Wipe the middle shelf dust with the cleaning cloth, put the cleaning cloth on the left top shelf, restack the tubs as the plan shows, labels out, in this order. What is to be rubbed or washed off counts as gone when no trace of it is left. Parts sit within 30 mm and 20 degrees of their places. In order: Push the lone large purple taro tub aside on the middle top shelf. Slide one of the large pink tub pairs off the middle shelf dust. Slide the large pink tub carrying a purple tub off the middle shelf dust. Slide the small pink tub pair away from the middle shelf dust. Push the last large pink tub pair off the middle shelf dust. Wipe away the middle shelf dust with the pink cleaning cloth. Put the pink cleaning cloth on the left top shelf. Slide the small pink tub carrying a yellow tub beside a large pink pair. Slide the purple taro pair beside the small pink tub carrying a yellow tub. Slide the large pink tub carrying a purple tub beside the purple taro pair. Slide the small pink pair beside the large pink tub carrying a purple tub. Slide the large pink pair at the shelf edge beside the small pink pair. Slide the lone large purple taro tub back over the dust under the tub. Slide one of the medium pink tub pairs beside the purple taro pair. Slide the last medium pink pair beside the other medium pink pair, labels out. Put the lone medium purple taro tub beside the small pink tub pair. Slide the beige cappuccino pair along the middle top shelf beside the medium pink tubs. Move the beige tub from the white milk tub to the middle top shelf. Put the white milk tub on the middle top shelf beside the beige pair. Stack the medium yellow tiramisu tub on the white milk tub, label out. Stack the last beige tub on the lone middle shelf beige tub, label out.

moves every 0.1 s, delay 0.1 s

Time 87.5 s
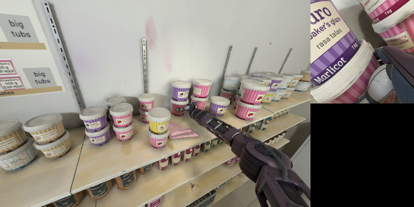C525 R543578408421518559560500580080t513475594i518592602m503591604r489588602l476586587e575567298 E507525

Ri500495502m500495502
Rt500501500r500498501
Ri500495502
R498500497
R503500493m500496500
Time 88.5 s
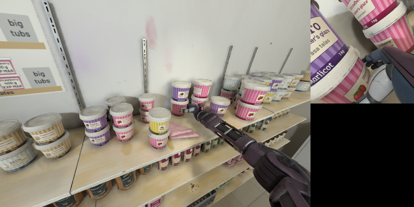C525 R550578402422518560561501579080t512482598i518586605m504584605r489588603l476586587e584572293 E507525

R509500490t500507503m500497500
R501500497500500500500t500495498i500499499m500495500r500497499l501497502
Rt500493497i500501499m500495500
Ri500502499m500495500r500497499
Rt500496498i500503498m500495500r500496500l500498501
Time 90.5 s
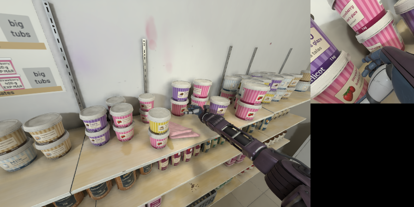C525 R554578399422518560561500579080t513474594i518587605m504556605r490563602l477570592e590573289 E507525

Rm500495500r500495500l500495500
Rm500494500r500495500l500494500
Rm500494500r500495500l500494500
Rm500494500r500495500l500495500
Rm500494500r500495500l500495500
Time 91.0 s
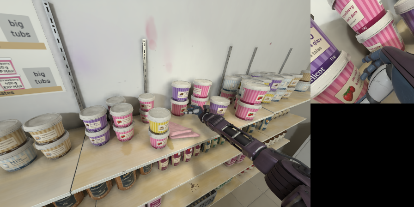C525 R554578399422518560561500579080t513474594i518587605m504548606r490555602l477563591e590573289 E507525

Rt500504502i500497501m500498499r500505500l500501500
Rt500515507i500490502m500496497r500508500l500502500
Rt500504503i500496501m500498500r500495500l500495500
Rt500500501r500495500l500495500
Rt500496499i500500499l500495500
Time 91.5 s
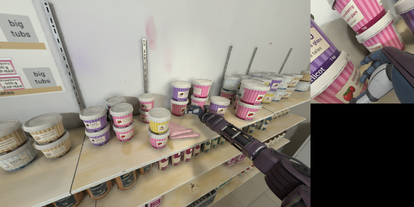C525 R554578399422518560561500579066t513483599i517581607m504542605r489555603l477560592e590573289 E507525

Rt500499500r500494500l500495500
Rt500503502i500498499
Rt500504502i500498499r500494500l500495500
Rt500504502i500497500r500494499l500495500
Rt500505502i500495500r500495500l500495500
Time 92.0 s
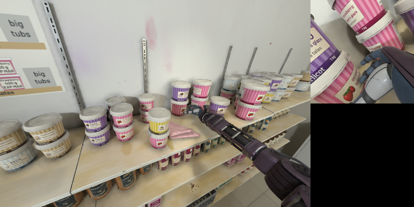C525 R554578399422518560561500579065t513483600i518578605m504542606r489547603l477552592e590573289 E507525

Rt500504502i500495500l500495500
Rt500505503i500496500l500495500
Rt500504502i500495500l500495500
Rt500505502i500495500
Rt500505502i500495500
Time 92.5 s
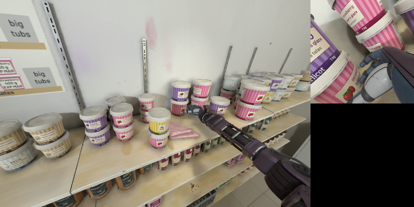C525 R554578399422518560561500579055t513489603i517571605m504542606r489542603l477545592e590573289 E507525

Ri500495500
Ri500495500
Rt500506501i500495500
Rt500506500i500495500
Ri500495500
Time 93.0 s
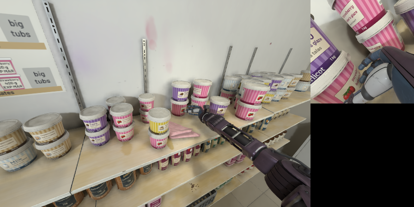C525 R554578399422518560561500579044t513496605i517564605m504542606r489542603l477544592e590573289 E507525

Rt500503500i500495500
Rt500504500i500495500
Rt500504500i500495500
Ri500495500
Rt500505500i500495500
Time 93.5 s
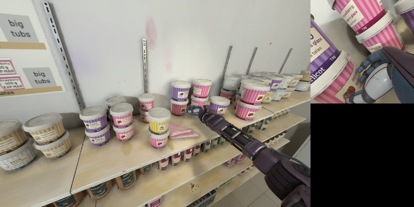C525 R554578399422518560561500579034t513502605i517556605m504542606r489542603l477544592e590573289 E507525

Rt500507500i500495500
Rt500508500i500494500
Rt500513500i500494500
Ri500503500m499509500r500508500l499507501
Rt500496500i500520500m500529500r499531500l500522501
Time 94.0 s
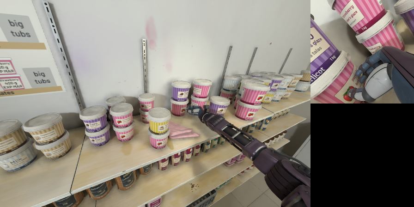C525 R554578399422518560561500579019t513514605i517548606m504542606r489542603l477544592e590573289 E507525

Rt500480500i500533500m500536500r499538500l498535498
Rt500471497i500540495m500542497r501538498l500538492
Rt500468492i500539488m500539490r501537490l497536484
Rt498473487i500529485m500532486r501530487l498527482
Rt498481489m500519489l500516486
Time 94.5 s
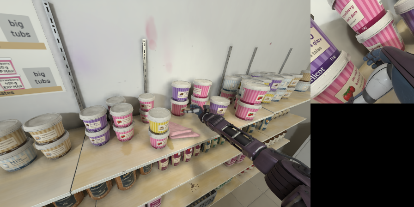C525 R554578399422518560561500579080t513485601i517597599m503596601r489595599l474592583e590573289 E507525

Rt499490492r500510493
Rt501496496i500503498m500503498l501503496
hold
Rt501499499l499503497
hold
Rl499503497
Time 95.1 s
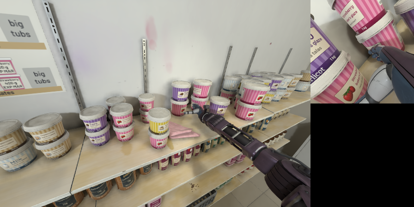C525 R554578399422518560561500579080t513471591i518609591m503609592r489610589l475602574e590573289 E507525

hold
hold
R492500502500499500500
R485501506500498500500
R475501515
R470501523t500503502i500495504m500495504r500494504l501495505
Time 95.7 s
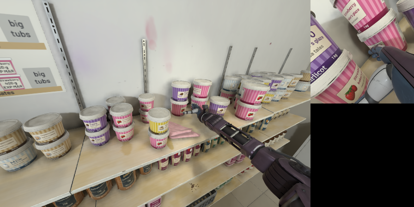C525 R552579400421518559560500580080t513470591i518609591m503609592r489610589l475604572e588573290 E507525

R471499523t500505503
R479499518t500504503i500494504m500494504r500494504l501495505
R489498508t500503503i500494504m500494504r500495504l501495504
R497497502501500500500t500499500i500495504m500495504r500496503l500495504
Rt501498498m500495503r500496503l500490507
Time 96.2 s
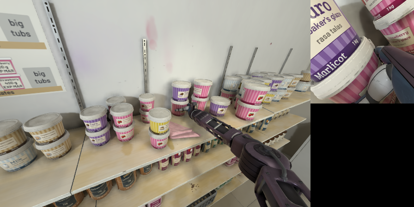C525 R542579408421518558559500580080t512473593i517602596m503603597r490603594l477596580e575567298 E507525

R498500500i500495503m500495503r500495503l499492505
Ri500494504m500495503r500495503
Ri500494504m500495503r500495503l499500500
Ri500495503m500495503r500496503
Ri500498500m500495503r500496503
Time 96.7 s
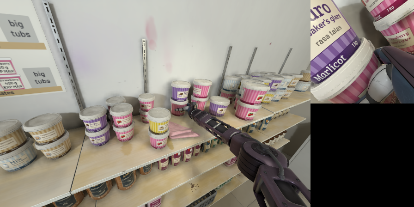C525 R542579409421517559559500580080t513471591i517596601m503595602r490596599l477585587e574567299 E507525

Rm500495502r500495503
R496499499m500495501r500494502
Rt500505504i500495502m500498500
Rt500507505i500494503r500497500
Ri500494503r500499500
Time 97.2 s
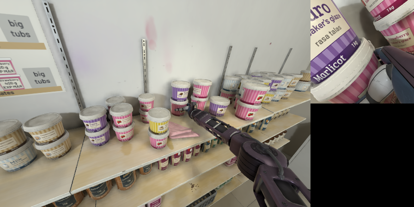C525 R542579409421517559559500580080t513471591i517594601m503591604r490590602l477586587e573567299 E507525

Rm500496501r500498500l500499500
Ri500494502
Rr500497501l500501500
hold
R495500498
R494500498
R493500498r500498500l500503498
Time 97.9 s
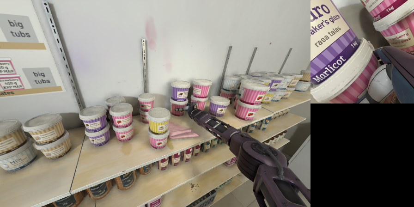C525 R542579409421517559560500580080t513472592i517592602m503591605r489589602l477586587e573567299 E507525

hold
Rt500507504i500493503m500496501r500497501
hold
Rt500508505i499491503m500494501r500496501l500501499
Rt500506503i500493502m500496500r500497501
R494499498t500501501i500498501m500499500r500499500
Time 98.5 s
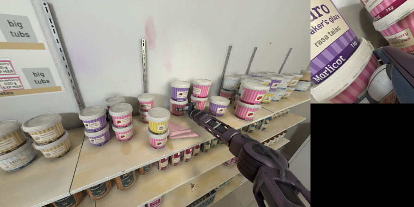C525 R541579409421517559560500580080t513474594i518593602m503591605r490589602l477589585e573568299 E507525

R495500496t500498498i500502499m500502499r500502500
R494501493499499500500t501498498i500504498m500503498r500504499l500503499
R495500490t500498497i500504497m500505497r500505498l500505497
R497499491500500499500t500498497i500512490m500516488r500515489l499512490
Rt499498498i499511490m500515488r500516488l498511490
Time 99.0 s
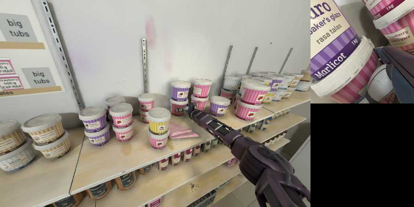C525 R541579407420518558559501581080t513471590i518600598m504597602r490595600l477593582e576570297 E507525

R498497496t499500501i500510491m500511491r500511491
Rt499502502i500503498m500502498r500505496l499504496
Rt500503504i500497504m500495504r500495504l501495505
Rt500504504i500495505m500495504r500496504l501495505
R499500499t500504503i500495504m500495504r500495504l501495505
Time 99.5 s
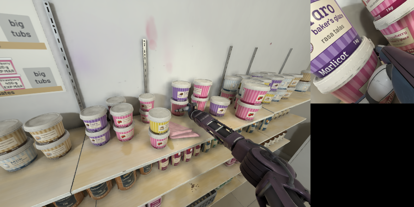C525 R541579406421518558559500581080t512472592i518608592m504607594r490606592l475600576e577572297 E507525

Rt500503502i500493505m500495504r500494504l500495504
Ri500494504m500495503r500494504l500495504
Rt500502502i500494504m500495504r500495504l500491506
Rt500503502i500498501m500495503r500495503l500492505
Rt500504503i501500500m500496503r500494503
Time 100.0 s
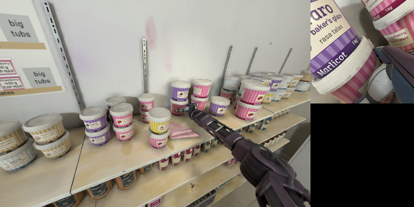C525 R541579406421518558559500580080t513476596i518600598m504600599r490598598l477588585e577572297 E507525

Rt500504502i500501499m500495503r500494503l499500500
Rt500505503m500495503r500495503l499502499
Rt500505503m500495503r500496502
Rm499500500r500500499
Rt500505502m500500499r500500499
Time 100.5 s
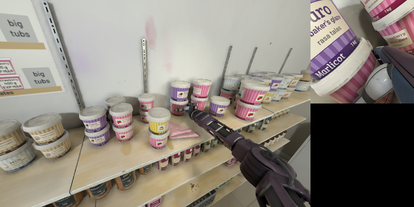C525 R542579406421518559560500580080t512483600i518601597m504596603r490593601l476588586e577572297 E507525

Rt500506503i500501500m500500499
Rr500501500
Rt500504502
Rt500506502i500497502m500497501r500499500l500502498
Rt501520504i500490504m500493502r500496501
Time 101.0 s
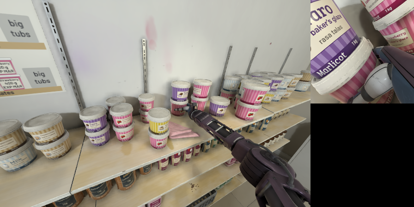C525 R541579406421518559559500580080t512487602i518602597m503598601r489596599l476589585e577572297 E507525

Rt501533503i499485505m500489502r500494502
Rt502536502i499484505m500487502l500501499
Rt501532501m500487502r501494502l500501499
Rt501532502r501493502
Rl499501499
Ri500487504
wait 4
R503499494
R510499489
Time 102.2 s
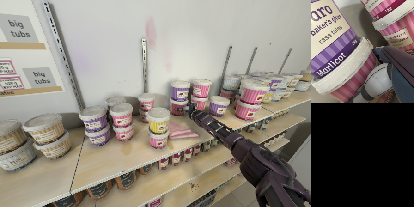C525 R541579406421518558559500581080t512493604i517597598m503596601r489594600l476588586e577572297 E507525

R519499483500501501500
R526498478
R531498476500502501500
R531498477t500531501i500488504m501487502r500493502l499501499
R530499479
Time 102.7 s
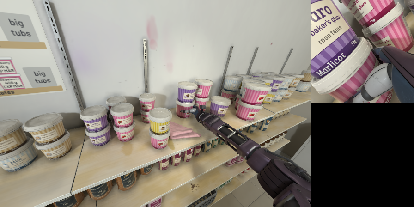C525 R551579399421518559560500580080t513493604i518597598m503596602r490594600l476588586e587575290 E507525

R528499480500501500500
R527499480
R528499480500502500500
R530499480
R530499480
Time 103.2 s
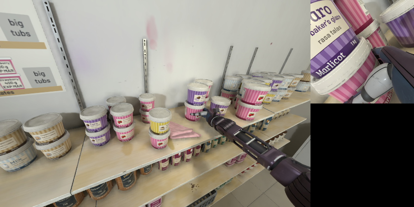C525 R564579391422518560561500579080t513493604i518597599m504596602r490594600l476587586e598575281 E507525

R530498481
R530498481499501501500
R530498482499502500500
R530498482500502500500
R530499482
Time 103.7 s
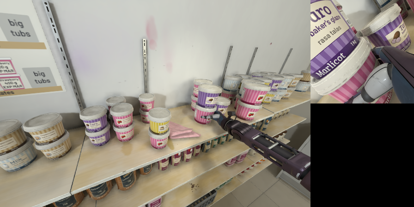C525 R577579384423518561562500578080t512493604i518597599m504596602r490594600l476588586e606570273 E507525

R530499482t500531502i499490504m500487503
R530498482500502500500
R529498483
R521499488
Rm500487502r500493502l500503498
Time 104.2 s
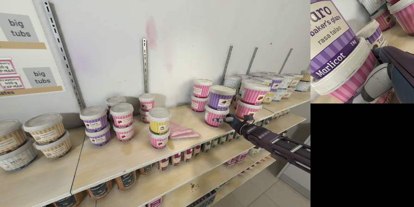C525 R590579377424517563563500577080t512493604i518597599m503596602r489594600l476587586e611560267 E507525

R503499497
hold
hold
R508499494
R515499491
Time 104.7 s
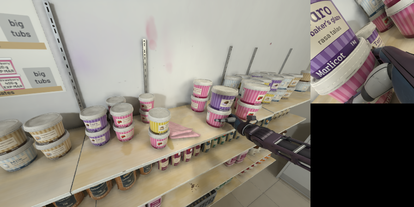C525 R591579377424517562563500577080t512493604i518597599m503596602r489594600l476589585e611558266 E507525

R523499488499502501500
R528499486
R532499489
R532499493500502500500e500496500
R531499500t501531502i500492503r500493502e497500504
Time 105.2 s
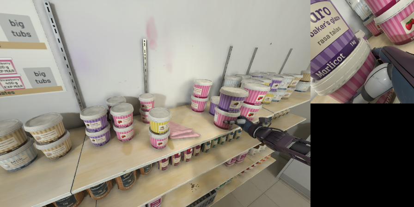C525 R602579373424517563564500577080t512492604i518596599m503595603r489593600l476589585e612554264 E507525

R529499504500502500500e495502509
R526499505500502500500e494502510
R520499505e495505509
R513499502
hold
